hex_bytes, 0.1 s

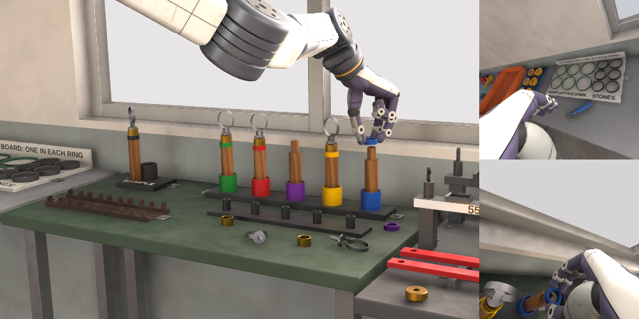R 234 266 1375, 2 100 1, 88 -2 47, 20, tips 15 26 125, 25 61 126, 6 61 126, -10 42 59, -22 41 53. L -619 72 1462, 0 100 0, 23 0 -97, 96, tips 15 12 123, 21 -106 124, 4 -106 125, -13 -107 122, -28 -104 102. Base. Camera 1220, -1 22 98, 100 3 0

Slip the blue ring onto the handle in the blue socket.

80081681B800800800F21800800800800800800800800800800800800800800800800800800800800800000800800800800800800800800800800800800800800800800800800
